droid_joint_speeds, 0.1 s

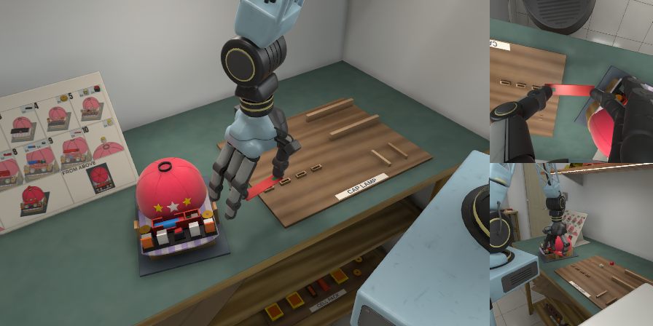R joints -8 21 1 137 -3 22 -70, 487 63 117, 1 -1 -100, 15 99 -1, 70, tips 0 -48 174, 30 98 175, 0 45 178, -30 95 176. Torso joints 553. Camera 76 481 656, 56 -52 -64, -71 -70 -6

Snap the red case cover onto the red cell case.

[-0.50, 0.01, -0.08, -0.22, 0.15, 0.12, 0.88, 0.64, 0.000, 0.000, 0.000, 0.000, 0.000, 0.000, 0.000, 0.000, 0.000, 0.000, 0.000, 0.000, 0.000]
